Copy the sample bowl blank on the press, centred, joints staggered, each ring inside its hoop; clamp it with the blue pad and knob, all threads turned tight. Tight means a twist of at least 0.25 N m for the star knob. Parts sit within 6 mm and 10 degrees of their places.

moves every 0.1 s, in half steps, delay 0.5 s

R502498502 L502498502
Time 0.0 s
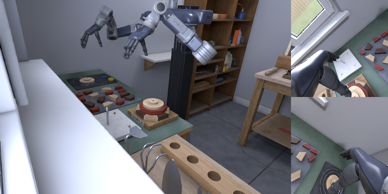C526 R416560569500600500415500447096t515488623i521606624m504606625r487607622l472604602e438548651 L492553481500600500585500553096t515512623i521394624m504394625r487393622l472396602e576547480

hold
Li501500500r500511501l500502501
Li502500500m501500500r500542494l502524507
Li502500500m502500500r502564467l506554496
Lr503552448l507562468
Lr502524453l504539454
Li501500500l502512463
Lr500500493l500499483
Lr500500498
Lr500500498
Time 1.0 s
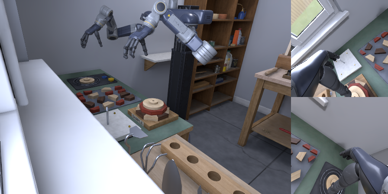C526 R416560569500600500415500447096t515488623i521606624m504606625r487607622l472604602e438548651 L492553481500600500585500553096t515512623i523395624m505394625r488449604l476436606e576547480

Ri501500500r500489501l500498501 Ll501500499
Ri502500500m501500500r500458494l502476507
Rm502500500r502436467l506446496
Rm502500500r503448447l507438468
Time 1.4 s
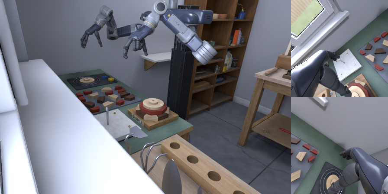C526 R416560569500600500415500447096t515488623i521606624m504606625r487607622l472604602e438548651 L492553481500600500585500553096t515512623i524395624m506394625r490460568l478461561e576547480

Ri501500500r502475456l504461454
Rl502488462
Rl500500484
Rt500501500i500499500m500499500r500501495l501501494 Lt500499500i500501500m500501500
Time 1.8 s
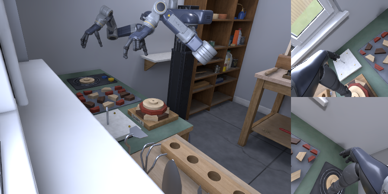C526 R416560569500600500415500447096t515488623i523605624m505606625r488564614l474578609e438548651 L492553481500600500585500553096t515512623i524395624m506394625r490460566l479461560e576547480

R497506506t500509501i500488501m500491500 L494506511500504502500t500491501i500512501m500509500
R490516515t500511501i500485501m500488500 L482516528498510502500t500488501i500515501m500512500
R483524522500498500500t500515501i500487500m500488500 L465526547497516504500t500486501i500513500m500512500
R478528525t500512500i500489500m500488500 L450536563497522504500t500489500i500512500m500512500
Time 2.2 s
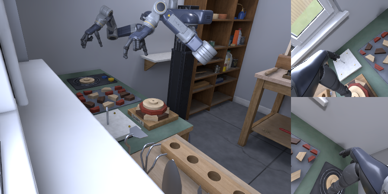C526 R416560569500600500415500447096t515488623i524605624m506606625r490539571l479539562e438548651 L492553481500600500585500553096t515512623i524395624m506394625r490460566l479461560e576547480

R473536530500498500500t500513500i500488500m500488500 L442544574497526506500t500489500i500512500m500512500e461526504
R471542534500496500500t500513500i500488500m500488500 L442546576497526506500t500487500i500511500m500512500e459526506
R468544538t500506500i500495500m500489500 L442546578499526508500t500494500i500505500m500511500e456530510
R468544538500498502500t500504500i500497500m500495500 L442546578499528508500t500496500i500503500m500505500e456530512
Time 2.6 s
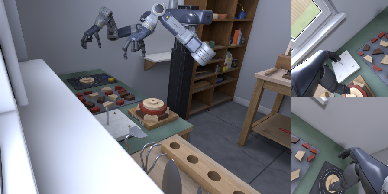C526 R414563571500600500416500446079t515499624i524591625m506595625r490540567l479539559e439551654 L487557486499600499588501547078t515501624i524409625m506405625r490460566l479461560e573550480

R468546538500496502500t500503500m500496500 L442546576499528508500t500497500m500504500
R466546537i500497500 L442546576499528506500
R466546537498498500500t501514498i500492499m500493498r500500497l500500498 L442546576499528506500t500497500i500502500m500503500
R466546537500498500500t500504500i500498500m500497500r500500499l500499500e520522525 L442546574499526508500t501489498i499507499m500506498r500499498l500500498e455524519
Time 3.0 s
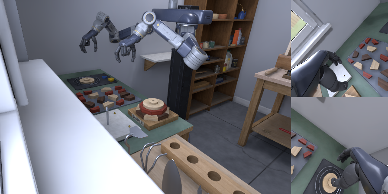C526 R407572578500600500417501445050t515514624i524578625m506581625r490540567l479539559e442557661 L474567502495600498596506529052t515487624i524422625m506420625r490460566l479461560e564556482

R468546538500496500500t500498500i500502500m500501500l500500501e519518523 L442546574501526508500t500496500i500502500m500502500r500499500l500500499e454522521
R468546538r500500501 L442546574501528508500t500501500i500498500m501498500r500500501l500500501e454524525
R468546536500496500500 L440546574501528508500l500500501e451522527
R466544535 L440546574503526509500e451520531
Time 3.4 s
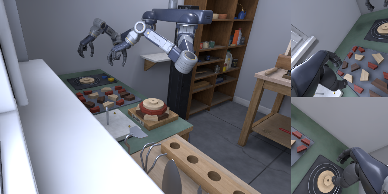C526 R399583586500600500418500443042t515518624i524575625m506576625r490540566l479539559e447564668 L460577519490600499599510508046t515484624i524423625m506424625r490460566l479461560e553562485

R466546535500498502500 L440546574503526509500m500499500e451518533
R466546537500498502500 L442546574503528509500e450514535
R468546538500496500500 L443546572503528507500e448510537
R468544536500496500500 L441546572503526507500e447508541
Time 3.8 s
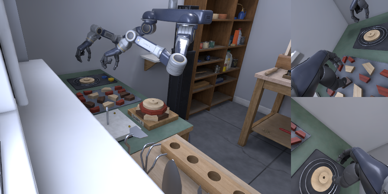C526 R392593594500600500420500441044t515517624i524576625m506577625r490540566l479539560e451569672 L447588536485599502598515487043t515482624i524424625m506424625r490460566l479461560e542567490

R468544536 L441546572503526509500e445508546
R468544536500498502500 L441546572503528509500e446506551
R471542534500496502500 L441546572505528507500e443504558
R474540528 L441544570505526507500e441502568
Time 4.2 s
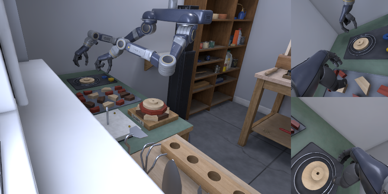C526 R384604602500600500421500439045t515517624i524577625m506577625r490540566l479539560e455572674 L433598552482598507592520467045t515483624i524423625m507423625r490460566l478461560e531569498

R478538523500498500500 L446540565505524507500
R485534516 L454536554505522507500
R492530511 L468538536503516507500
R497526506 L485540518
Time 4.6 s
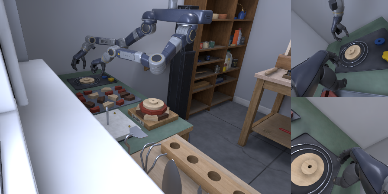C526 R376614610500600500423500437045t515517624i524577625m506577625r490540566l479539560e456574675 L419609569480597513582524449045t515483624i524423625m507423625r490460566l478461560e518570509

R502518502 L497528506
L502510500
hold
hold
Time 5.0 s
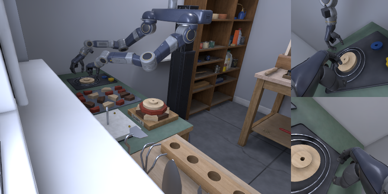C526 R372622614500600500423500436045t515517624i524577625m506577625r490540566l479539560e457576673 L409619581479596519572528437045t515483624i524423625m507423625r490460566l478461560e509572524

hold
hold
R502496498
R504494499 L504494499
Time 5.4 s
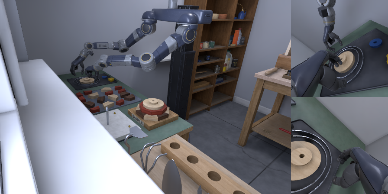C526 R372625614500600500423500436045t515517624i524577625m506577625r490540566l479539560e457577673 L408623582478596519572529437045t515483624i524423625m507423625r490460566l478461560e509573527

hold
L504496499
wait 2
R503510496 L505508497
R505520495 L503520494502502500500
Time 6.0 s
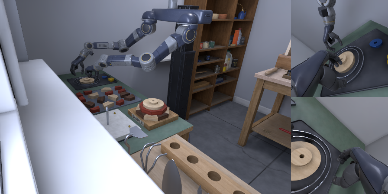C526 R372624614500600500423500436045t515517624i524577625m506577625r490540566l479539560e457577673 L408622582478596519572529437045t515483624i524423625m507423625r490460566l478461560e509573526

R505524495 L503526496
R502524498 L504524499500500500500
R502520500 L504518501
R504512499 L502512500
R509504495 L497506504
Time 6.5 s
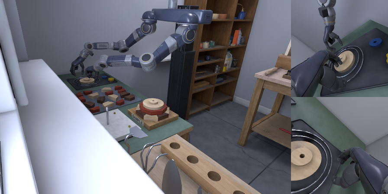C526 R372627614500600500423500436045t515517624i524577625m506577625r490540566l479539560e457578672 L408624581478596520571529436045t515483624i524423625m507423625r490460566l478461560e509574527

R514500490 L495500507
R516502488 L492500511
R514502488 L492500511
R512500490
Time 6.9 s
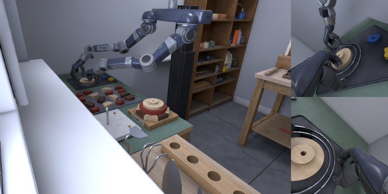C526 R372631613500600500423500436045t515516624i524577625m506577625r490540566l479539560e458579671 L408629581478596520571529436045t515483624i524423625m507423625r490460566l478461560e509576529

Lt500494500
Rt505500501 Lt500492500
Ri502499500 Lt500490500
R507498493t506500501 L502500502t500489500
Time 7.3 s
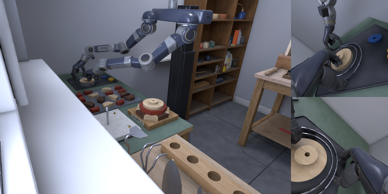C526 R374631612500600500423500436045t512517624i523577625m506577625r490540566l479539560e459580671 L406629583479596519572529436050t515488624i524423625m507423625r490460566l478461560e507575532

R507486491t507499500e495492505 L502486502t500488500
R507466491t507499500e493486509 L502466502t500487500e496486485
R509440493t507499500i502498500e490480511 L501438504t500485499
R509422495e486474510 L501418504t500483499
R509414493t507500500e482470509 L503412505t501482499
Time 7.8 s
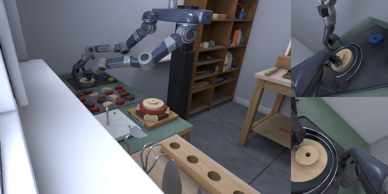C526 R374631612500600500423500436045t512518624i523578625m506577625r490540566l479539560e459580671 L406629583479596519572528436051t515489624i524423625m507423625r490460566l478461560e507574532

R507414491e479466507 L501410504t501481498
R507416491e479464505 L499412506t502480498
R507418491e479466503 L499414506
R509434491i501499500e484472502 L501430506t502479497
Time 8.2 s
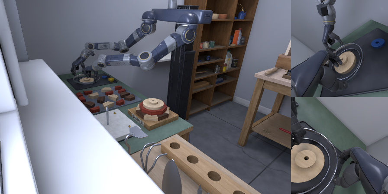C526 R374620612500600500423500436045t514517624i524577625m506577625r490540566l479539560e457576674 L406619582479596519572529436052t514490625i524423625m507423625r490460566l478461560e507570527

R510454489t507500500 L501450506t502479497
R510476489 L501472506t502478496
R510490489 Lt502478496
L501492508
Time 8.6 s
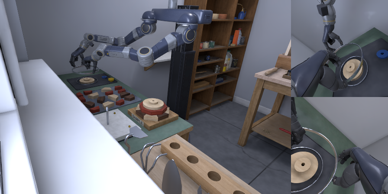C526 R374603612499600501423500436045t514516624i524577625m506577625r490540566l479539560e454569676 L406601582479596519572528436050t514488625i524423625m507423625r490460566l478461560e505563522

Ri501498500 Lt502478496
Rt508501500
hold
Rt509501501 B500502500
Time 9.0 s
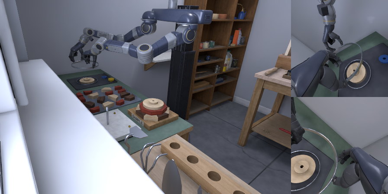C526 R374597612500600501423500436045t514516624i524577625m506577625r490540566l479539560e452566676 L406596582479596519572528436047t515485624i524423625m507423625r490460566l478461560e504560521

Lt503478496 B501510501
B503523503
Rt509502500 Lt503477496 B505536505
B507547506
B508555507
Rt510501500 B508560508
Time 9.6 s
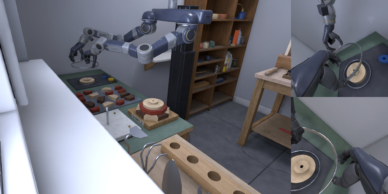C526 R374597612500600500423500436045t514516625i524577626m506577625r490540566l479539560e453566675 L407596581479596519572528436047t515485624i524423625m507423625r490460566l478461560e505560519

B508561508
B508558508
Rt510501499 Lt502477495 B507553507
B506545506
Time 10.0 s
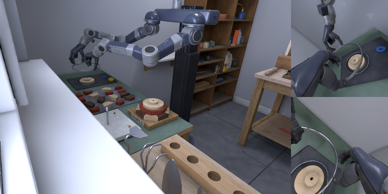C526 R383597590499600501424500435045t514517625i524577626m506577625r490540566l479539560e460566655 L416595560479596519573528438046t515484624i524423625m507423625r490460566l478461560e515560500

Lt502476495 B505535505
Rt511502500i501498500 B503522503
B501509501
hold
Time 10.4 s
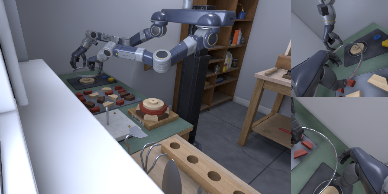C526 R394597562499600501426500433045t514517625i524577626m506577625r490540566l479539560e469566630 L428595533478596518574528440046t515484624i524423625m507423625r490460566l478461560e528560476

hold
B500500500
Rt512501500i501497499 Lt503477496
hold
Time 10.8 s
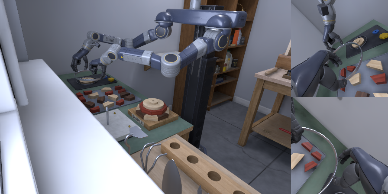C526 R399597550499600501426500433045t514517624i524577626m506577625r490540566l479539560e474566619 L433595521478596518575529440045t515483624i524423625m507423625r490460566l478461560e534560466

hold
hold
R515498484t512502500 L498490516
R520498477 L495488518503502505500
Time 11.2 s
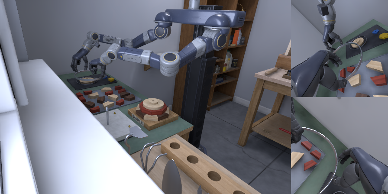C526 R398597552500600501426500433045t514517624i524577626m506577625r490540566l479539560e474566619 L433595523478596518575528440045t515483624i524423625m507423625r490460566l478461560e534560466

Ri501498500
R519498479498496498500 Lt504473495
L498490514504500503500t504471494
Rt514502500 Lt504470494
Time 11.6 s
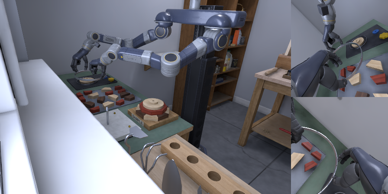C526 R399597551499600501426500433045t514516624i524577625m506577625r490540566l479539560e474566619 L433595522478596518575528440046t515484625i524423625m507423625r490460566l478461560e534560466

R517498480 L500490510t503468493
R524498461i502497500 L507492493
R534498438t515502499 L517492470t503468493
R546496412 L526492445503498505500
